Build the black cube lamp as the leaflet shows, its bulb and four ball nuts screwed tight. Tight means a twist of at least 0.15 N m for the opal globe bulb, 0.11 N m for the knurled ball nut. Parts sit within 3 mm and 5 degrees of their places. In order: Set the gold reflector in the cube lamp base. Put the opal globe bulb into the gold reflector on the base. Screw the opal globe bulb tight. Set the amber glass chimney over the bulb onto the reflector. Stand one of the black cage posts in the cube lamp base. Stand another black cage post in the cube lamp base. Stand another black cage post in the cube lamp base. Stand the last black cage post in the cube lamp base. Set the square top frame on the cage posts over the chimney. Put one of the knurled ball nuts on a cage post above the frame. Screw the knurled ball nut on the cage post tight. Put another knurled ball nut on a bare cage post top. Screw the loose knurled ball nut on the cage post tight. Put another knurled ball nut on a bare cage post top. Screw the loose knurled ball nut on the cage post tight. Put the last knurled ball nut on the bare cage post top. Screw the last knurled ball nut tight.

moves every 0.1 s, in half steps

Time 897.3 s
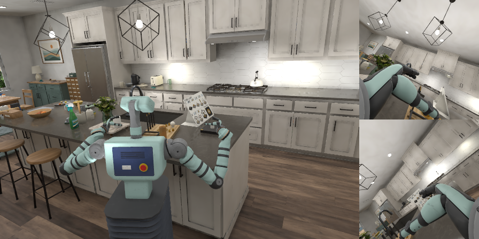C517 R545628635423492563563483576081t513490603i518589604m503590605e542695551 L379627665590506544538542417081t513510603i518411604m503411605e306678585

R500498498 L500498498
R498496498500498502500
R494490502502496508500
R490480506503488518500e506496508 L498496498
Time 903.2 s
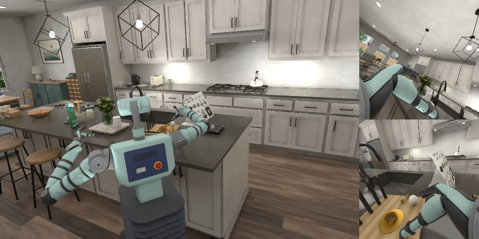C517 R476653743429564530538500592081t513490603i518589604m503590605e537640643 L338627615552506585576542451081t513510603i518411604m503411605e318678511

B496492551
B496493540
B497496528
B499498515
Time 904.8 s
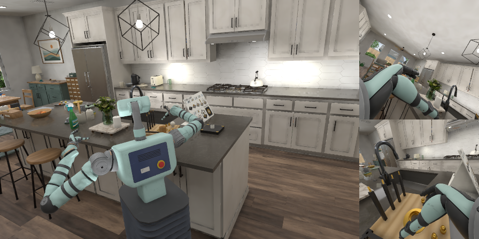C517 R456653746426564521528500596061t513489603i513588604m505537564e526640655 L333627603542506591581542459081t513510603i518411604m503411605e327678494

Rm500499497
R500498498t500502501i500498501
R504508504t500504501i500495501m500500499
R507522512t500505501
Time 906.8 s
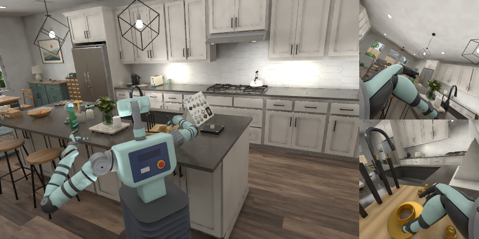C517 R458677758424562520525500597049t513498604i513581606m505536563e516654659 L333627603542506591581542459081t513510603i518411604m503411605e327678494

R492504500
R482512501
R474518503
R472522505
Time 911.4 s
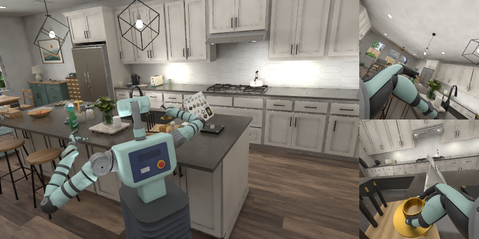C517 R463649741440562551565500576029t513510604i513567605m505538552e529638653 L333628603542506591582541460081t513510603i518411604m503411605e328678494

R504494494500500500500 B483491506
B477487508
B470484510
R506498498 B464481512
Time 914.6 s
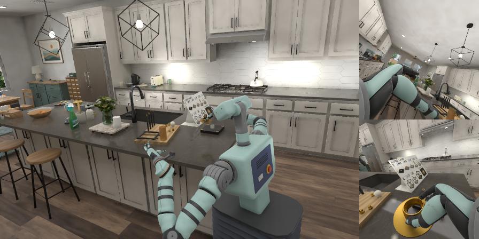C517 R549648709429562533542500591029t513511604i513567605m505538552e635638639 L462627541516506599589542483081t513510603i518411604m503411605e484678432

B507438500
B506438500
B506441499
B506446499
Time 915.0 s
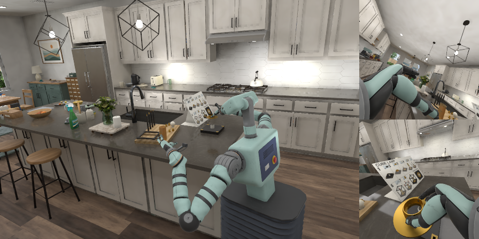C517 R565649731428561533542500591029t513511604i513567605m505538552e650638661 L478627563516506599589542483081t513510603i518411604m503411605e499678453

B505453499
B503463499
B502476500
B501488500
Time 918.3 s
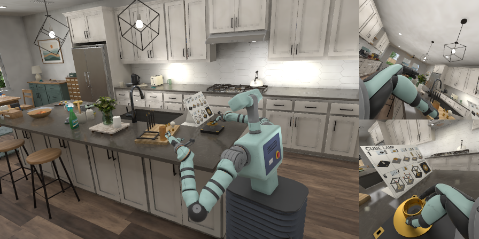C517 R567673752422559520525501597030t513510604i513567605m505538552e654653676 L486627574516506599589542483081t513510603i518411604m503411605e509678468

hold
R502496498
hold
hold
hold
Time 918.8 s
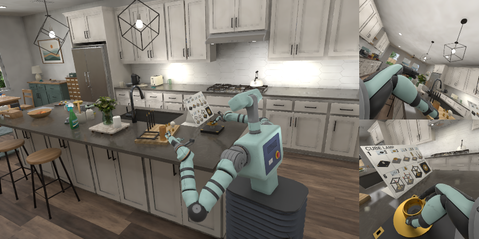C517 R567673753422559520525501597030t513510604i513567605m505538552e654652676 L486627574516506599589542483081t513510603i518411604m503411605e509678468

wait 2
R504498498
R504500498502500500500
R504504498
R502506498
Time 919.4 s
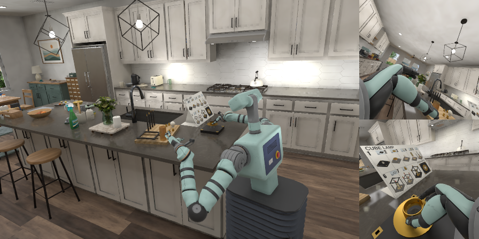C517 R567674753422559520525500597030t513510604i513567605m505538552e655653676 L486627574516506599589542483081t513510603i518411604m503411605e509678468

R502508498
R500508496
R500508496
R502506498
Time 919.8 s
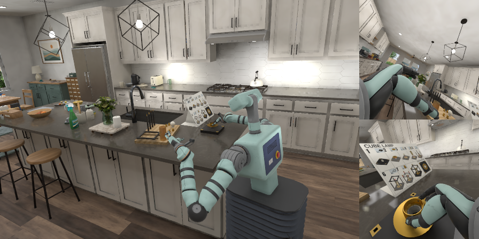C517 R567676753422559520525500597030t513510604i513567605m505538552e655654676 L486627574516506599589542483081t513510603i518411604m503411605e509678468

R502506498
R500508498
R502508498
R502506498
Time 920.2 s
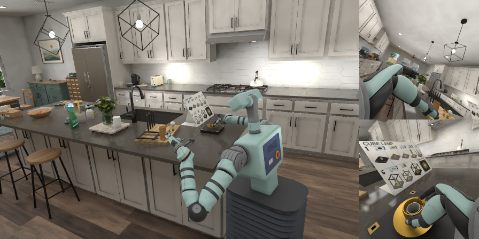C517 R567679753422559520525500597030t513510604i513567605m505538552e655656675 L486627574516506599589542483081t513510603i518411604m503411605e509678468

R502506498e498498502
R502508496
R502508496
R502508498
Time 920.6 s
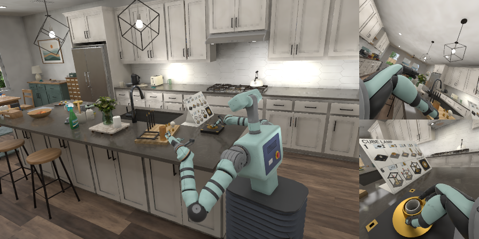C517 R567681752422559520525500597030t513510604i513567605m505538552e655656676 L486627574516506599589542483081t513510603i518411604m503411605e509678468

R502508498
R502504498
hold
hold
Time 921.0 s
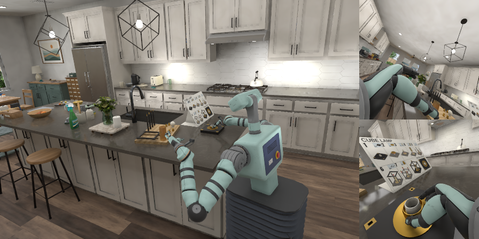C517 R567683752422559520525500597031t514509605i514567605m505538552e654657675 L486627574516506599589542483081t513510603i518411604m503411605e509678468

hold
Rt501515498i501486498
Rt499500500i500500501
Rt500499500i500501500
R502498498t500499500i500501500
Rt500499500i500501500
Rt500498500i500502500
Rt500492500i500508500m500499504
R500496498t499493500m500500505
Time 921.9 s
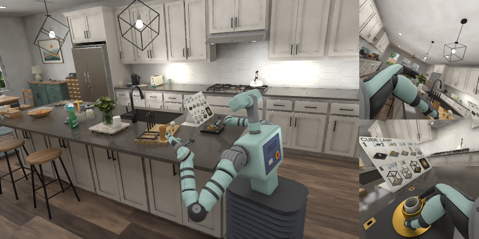C517 R567683753422559520525500597037t514505605i513572606m505537553e655657675 L486627574516506599589542483081t513510603i518411604m503411605e509678468

Rt499496500i499505500m500500506
Rt499500500m500500505
Rm500500504
Rm500499503
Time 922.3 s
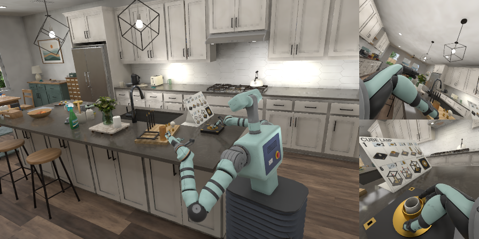C517 R567683753422559520525500597043t513501605i512577606m505537561e654657675 L486627574516506599589542483081t513510603i518411604m503411605e509678468

hold
Rm500500501
hold
R510490496
R524480493
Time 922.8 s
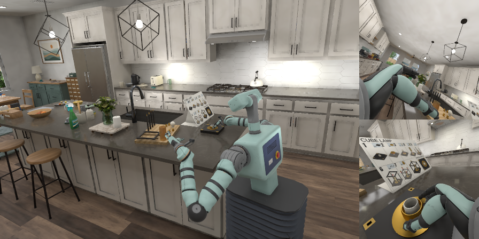C517 R569682752422559520525500597043t513502605i512577606m505537562e655656675 L486627574516506599589542483081t513510603i518411604m503411605e509678468

R541470490500500496500
R552464490498498490500
R564460493495498484500
R576462497493498474500
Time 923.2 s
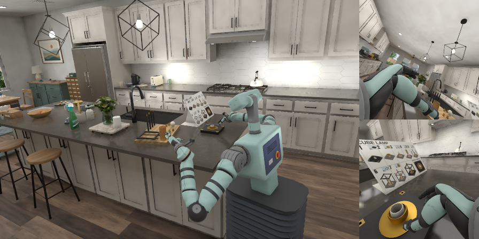C517 R581675751428567518525500597043t513502605i512577606m505537562e664647674 L486627574516506599589542483081t513510603i518411604m503411605e509678468

R584460500492498466500
R588458500492498464500
R588458500492500464500
R590460502490500463500
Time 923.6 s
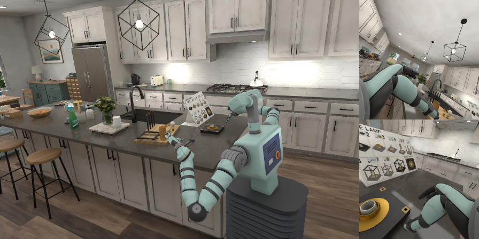C517 R601668752448584514524499597043t513502605i512577606m505537562e671631670 L486627574516506599589542483081t513510603i518411604m503411605e509678468

R590460502490498463500
R588460502490498463500
R588460500492498464500
R590460500492498462500
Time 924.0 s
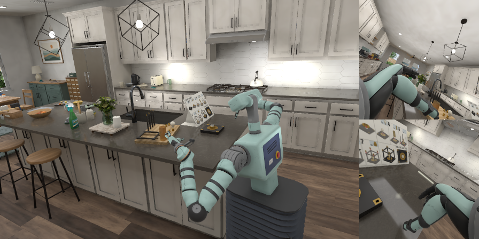C517 R621660752472596507522500597043t513502605i512577606m505537562e673622667 L486627574516506599589542483081t513510603i518411604m503411605e509678468

R586462502492500464500
R580464502491500468500
R570470499493500470500
R556476499495500476500
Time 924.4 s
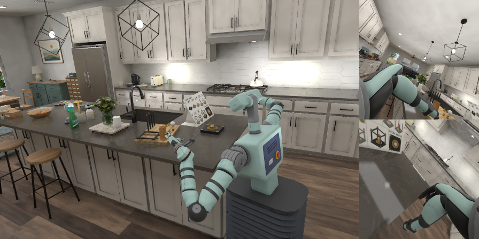C517 R638653752495600501522500598043t513502605i512577606m505537562e674619666 L486627574516506599589542483081t513510603i518411604m503411605e509678468

R538484500497500484500
R516490499
hold
hold
hold
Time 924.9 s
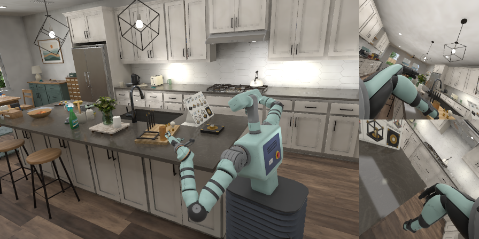C517 R641652753500600500522500598043t513502605i512577606m505537562e674619666 L486627574516506599589542483081t513510603i518411604m503411605e509678468

B499506499
B497516499
B494527498
B492537497
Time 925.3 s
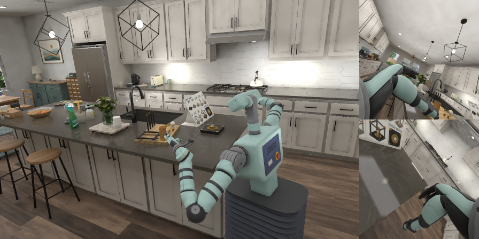C517 R639653748500600499522501598043t513502605i512577606m505537562e671619660 L484627570516506598589542483081t513510603i518411604m503411605e506678462

B491547496
B489554496
B488560496
R502498498 B487563495
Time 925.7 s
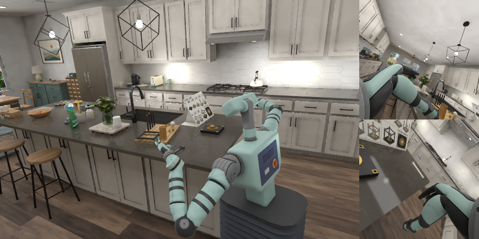C517 R629652726500600500523500597043t513502605i512577606m505537562e660619639 L471627550517506598589542482081t513510603i518411604m503411605e493678443

B487563495
B487563495
B488560495
B489554496
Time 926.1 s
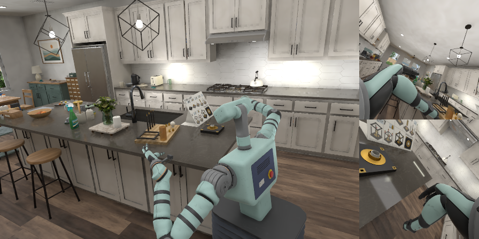C517 R618652701500600500525500597043t513502605i512577606m505537562e648619614 L457627528519506598589542480081t513510603i518411604m503411605e477678421

B491547497
B493538497
R506504504498500500500 B494528498
B496516499
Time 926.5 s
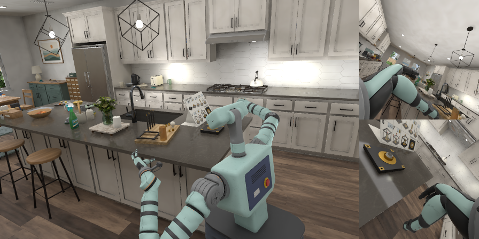C517 R610651686501600500526500597043t513502605i512577606m505537562e639620599 L447628514520506598589541480081t513510603i518411604m503411605e467678408

R508502504 B500506499
B504502500
B510502500
B517504499
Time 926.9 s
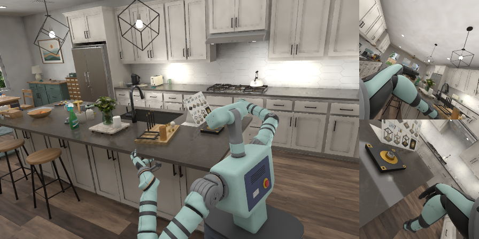C517 R609653686500600499526501597043t513502605i512577606m505537562e637620599 L447627514520506598588542479081t513510603i518411604m503411605e464678407

B524506499
B530508500
B536509500
B542510499
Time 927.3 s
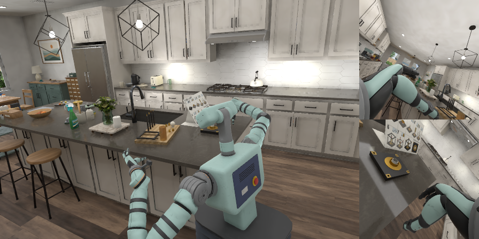C517 R597652692500600500526500597043t513502605i512577606m505537562e625620605 L434627521520506598589542479081t513510603i518411604m503411605e453678414

B547512498
B551514499
B555515499
B560515499
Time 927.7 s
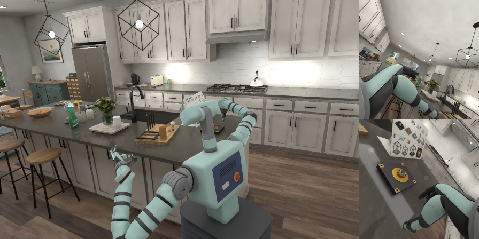C517 R578652704500600499526501597043t513502605i512577606m505537562e606620616 L415627533520506598588542479081t513510603i518411604m503411605e432678425

B563516499
B566517498
B568518498
B569518499
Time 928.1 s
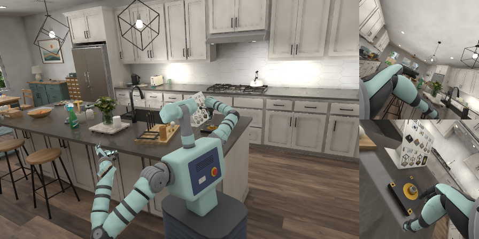C517 R553652718500600499527501596043t513502605i512577606m505537562e581620630 L389627548521506598588542479081t513510603i518411604m503411605e406678441

B569518499
B569518498
B569518498
B569518499
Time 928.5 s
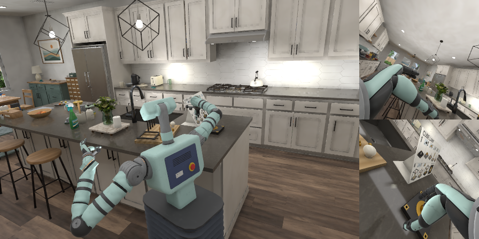C517 R527652734500600499527500596043t513502605i512577606m505537562e554619645 L362627564521506598588542478081t513510603i518411604m503411605e379678457

B567518499
B564517498
B560516498
B557515499
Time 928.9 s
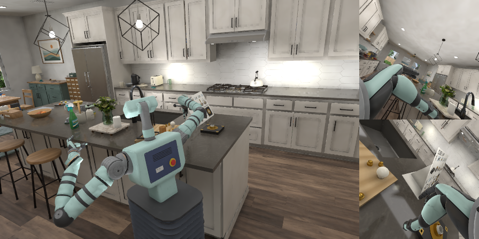C517 R502652748501600499528500596043t513502605i512577606m505537562e529619659 L336628580522506597588542478081t513510603i518411604m503411605e353678472

B553514499
B549513499
B543511499
B538510499
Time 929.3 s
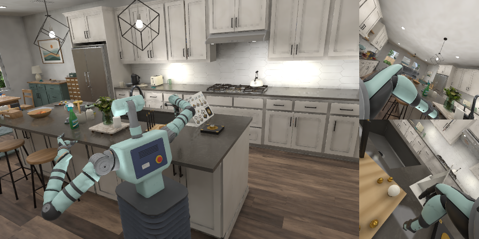C517 R483652759501600499528501596043t513502605i512577606m505537562e510619670 L317628591522506597588541477081t513510603i518411604m503411605e334678483

B533509499
B526507500
B519505500
B513503500
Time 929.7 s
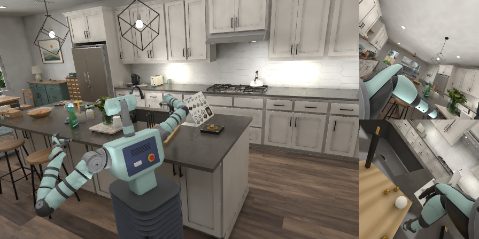C517 R473652765501600499528500596043t513502605i512577606m505537562e500619676 L306628597522506597588542477081t513510603i518411604m503411605e323678489

B507501500
hold
hold
hold
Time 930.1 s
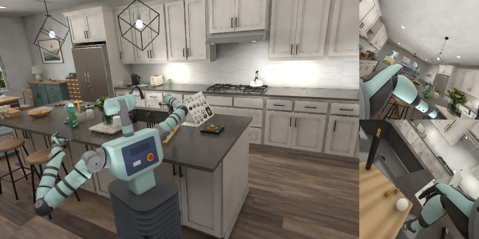C517 R472652766500600499528500596043t513502605i512577606m505537562e498619677 L305627598522506597588542477081t513510603i518411604m503411605e322678491

hold
hold
hold
hold
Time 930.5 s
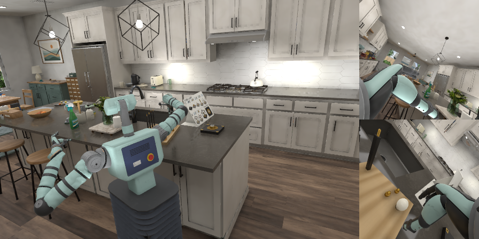C517 R472652766500600499528501596043t513502605i512577606m505537562e498620678 L305627599522506597588542477081t513510603i518411604m503411605e321678491

hold
hold
Rt500499500i501502500m500500505
Rt500495500i504507500m499503520
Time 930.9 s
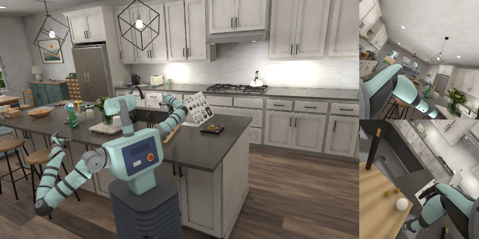C517 R472652766500600499528500596043t513501605i513577606m505537563e498619678 L305627598522506597588542477081t513510603i518411604m503411605e321678491

Rt500491499i505510499m499521536
Rt500490499i505509499m500548537
Rt500492499i504506499m501549522
Rm501531505
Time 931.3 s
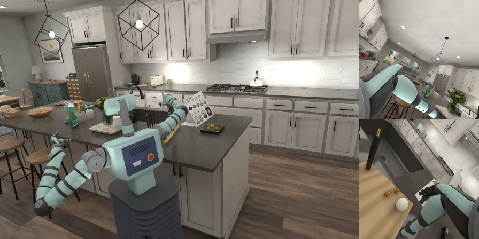C517 R472652766500600499528500596079t512491604i518588604m505576606e498619678 L305627598522506597588542477081t513510603i518411604m503411605e321678491

Rm501514500
Rm500505500
hold
R500496502t500508502i500497501m500496500
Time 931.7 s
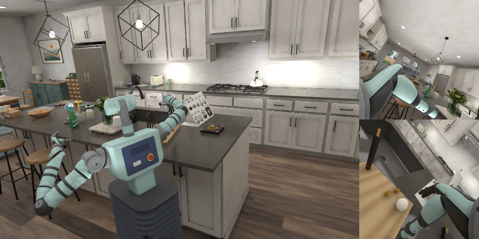C517 R472652766500600499528500596081t513489603i520589604m505589606e498619678 L305627598522506597588542477081t513510603i518411604m503411605e321678491

R501496520500494500500t500510502i500491501m500490500
R504500538500490500500t500508501i500489501m500489500
R506514550502484500500t500505500i501497500m500496500
R504532550502480500500t500503500i501498500m500496500
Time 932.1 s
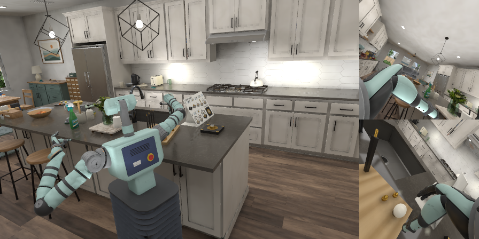C517 R472653774500600499521501598068t513499605i520579606m505579606e492627683 L305627598522506597588542477081t513510603i518411604m503411605e321678491

R503552528502480500500t500501500i500501500m500499500
R502562506502482500500t500510501i499494500m500494499
R502550496502486500500t500501500i500498500m500499500
R502534496502490500500t500509500i500498500m500496500
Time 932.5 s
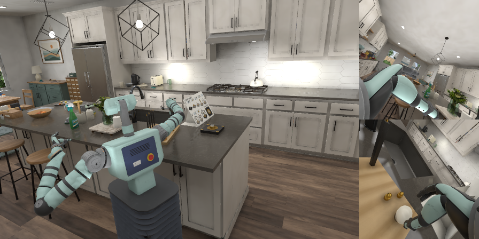C517 R473666778500600499507501600059t513505605i520576606m505576605e492632685 L305627598522506597588542477081t513510603i518411604m503411605e322678491

R500516498t500497499i500501499m500501500
hold
hold
R500496496
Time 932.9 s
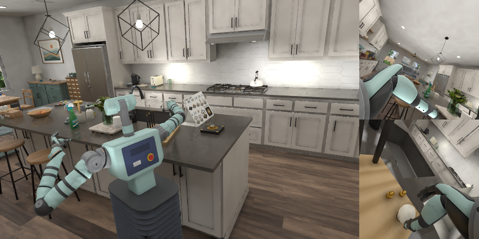C517 R473668778500600500505500600061t513503604i520577605m505576605e493633684 L305627599522506597588542477081t513510603i518411604m503411605e321678491

hold
hold
hold
R500498496
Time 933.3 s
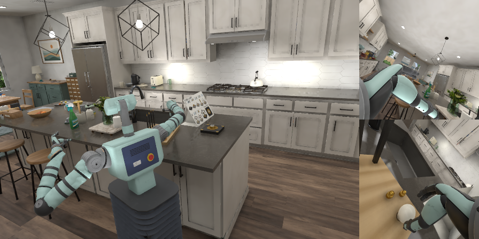C517 R473669778500600500505500600062t513502604i520577605m505577605e493633684 L305627598522506597588542477081t513510603i518411604m503411605e321678491

R502506494
R504516492
R504526492
R502528494
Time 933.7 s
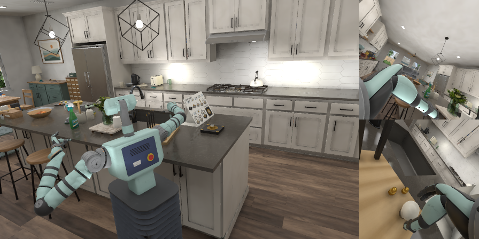C517 R473673777500600500505500600062t513502604i520577605m505577605e494633683 L305627598522506597588542477081t513510603i518411604m503411605e321678491

R502524494
R500516496
R500506496
hold
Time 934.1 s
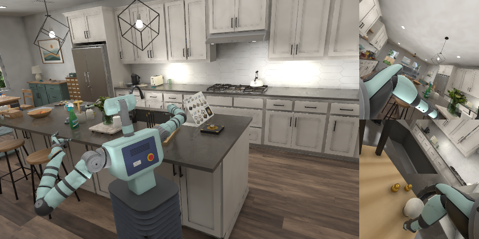C517 R473677777500600500505500600062t513502604i520577605m505577605e495635683 L305627598522506597588542477081t513510603i518411604m503411605e321678491

R500496498
Rt500503500i500496500m500497500
Rt500509500i500490500m500492500
Rt500513500i500487500m500488500
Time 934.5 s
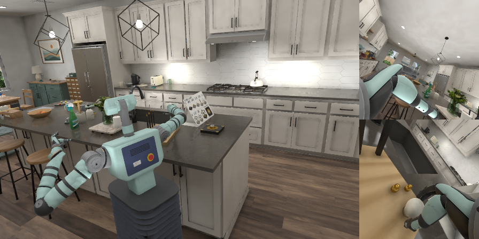C517 R473677777500600500505500600052t513507604i520570605m505572605e495635683 L305627598522506597588542477081t513510603i518411604m503411605e321678491

R500496496t500512500i500488500m500488500
Rt500502500i500499500m500499500
Rt501506499i500498500m500499499
Rt501512498i500495499m500497498
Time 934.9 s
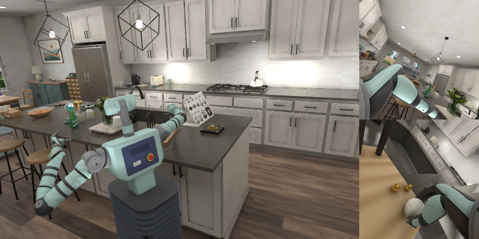C517 R473677777500600500505500600040t513513604i520566605m505566605e495635683 L305627598522506597588542477081t513510603i518411604m503411605e321678491

Rt501514498i499493499m500494499
Rt501514498i499490499m500493499
Rm500493499
Rt501514498m500493499
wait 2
R500484498
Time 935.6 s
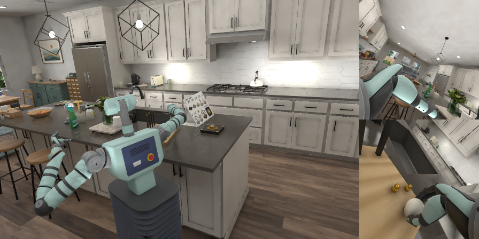C517 R473677777500600500505500600038t513514604i520564605m505564605e495635683 L305627598522506597588542477081t513510603i518411604m503411605e321678491

R500468498
R500454496
R496446490
R477444475500496500500
